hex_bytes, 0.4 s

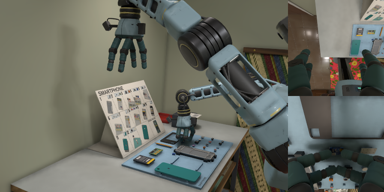R 225 482 1269, 15 99 -8, 47 0 88, 16, tips 19 -15 109, 19 17 109, -19 6 107, -19 -6 107. L -43 87 842, 0 100 0, 48 0 88, 112, tips 19 66 131, 19 -66 131, -19 -66 131, -19 66 131. Base. Camera 497, 1 21 98, 100 -5 0

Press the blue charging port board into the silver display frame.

6E477E76A800800800FE1800800800800800800800800800800800800800800800800800800000800800800800800800800800800800800800800800800
